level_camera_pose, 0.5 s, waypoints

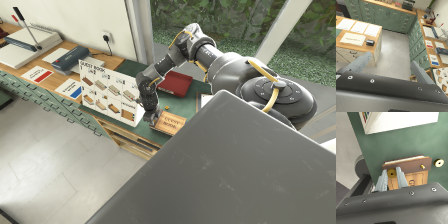R -86 690 402, 0 100 0, 34 0 94, 24. L -641 129 -236, -75 56 36, 44 0 90, 110. Base. Head -46 56. Camera 754, 0 83 56, 100 0 0
R478672351500600500534500594024 L340532191425556536544500590110 B500500500 E500500

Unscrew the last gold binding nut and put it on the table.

R478672351500600500428500569000 E501500
